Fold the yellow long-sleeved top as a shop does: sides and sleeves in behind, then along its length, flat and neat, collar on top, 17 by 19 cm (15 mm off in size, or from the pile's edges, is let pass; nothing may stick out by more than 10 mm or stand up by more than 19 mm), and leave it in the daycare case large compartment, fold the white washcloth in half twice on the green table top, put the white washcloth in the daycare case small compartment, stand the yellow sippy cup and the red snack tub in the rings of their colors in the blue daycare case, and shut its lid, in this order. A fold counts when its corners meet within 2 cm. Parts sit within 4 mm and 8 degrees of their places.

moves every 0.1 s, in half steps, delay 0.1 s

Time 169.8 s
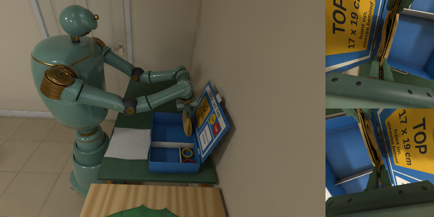C536 R546659450525596511597475496007e464623424 L546660479525596490403525497007e465621507

R503534500499500506500 L503536500499500506500
R499536498 L500534500500500503500
R497536500 L497536500500500500500
R494532499500500497500 L496532501500500497500e492522506
R493528500501500494500 L493528500501500494500e486536508
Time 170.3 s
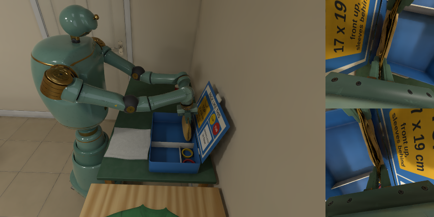C536 R546668450523597511597477496007e464624426 L547669478523597490403523498007e465621506

R487520500500500487500 L488518501500500487500e473556508
R480512500499500483500e461564492 L480512500499500483500e460572508
R472508499498500481500 L470506500500500480500
R467506500498500481500 L466506498498500481500
R468508502499500483500 L467506500499500483500
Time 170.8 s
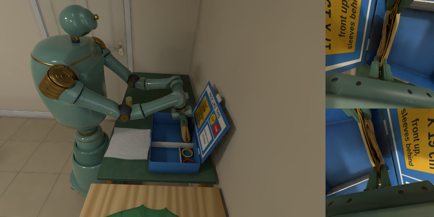C536 R541672450537592511593464496007e453639424 L541673479537592490407537497007e454638508

R468510502499500483500 L468510502499500483500
R470510500499500483500 L470510500499500483500
R470512500499500483500 L470512500501500484500
R470514500499500483500e453540488 L472514499501500484500
R473518501499500483500e453538485 L472516499501500484500
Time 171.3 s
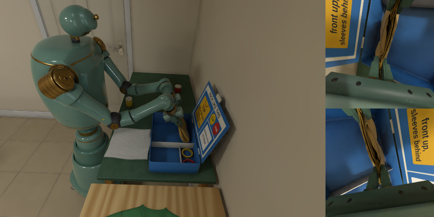C536 R533675450551586511586449496007e440652424 L534676479550586490414550497007e441650509

R473518501501500484500 L473518501501500484500
R473518501500500487500 L474518499499500486500
R473522501 L474522499e465524520
R473526501499500496500 L472524499500500497500e478520530
R476526501 L474528502e478516524
